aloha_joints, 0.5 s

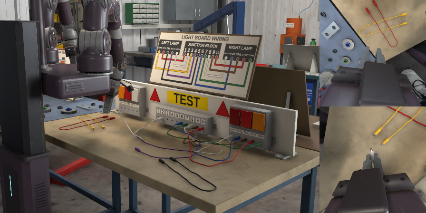R joints -39 16 75 63 31 30 -116, 301 78 107, -16 20 -97, 79 61 0, 11. L joints 40 12 25 113 16 31 -99, 329 374 260, 9 -11 -99, -71 -71 1, 21. Torso joints 872. Base. Camera -802 -1442 530, 67 71 -21, 73 -69 0
[0.699, 0.207, 0.433, 1.969, 0.274, 0.545, -1.721, 0.23, -0.678, 0.273, 1.315, 1.095, 0.542, 0.516, -2.029, 0.11, 0.872, 0.000, 0.000, 0.000]

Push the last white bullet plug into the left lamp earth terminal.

[0.698, 0.206, 0.433, 1.970, 0.274, 0.544, -1.720, 0.23, -0.779, 0.505, 1.004, 1.107, 0.018, 0.515, -0.906, 0.00, 0.872, 0.000, 0.000, 0.000]
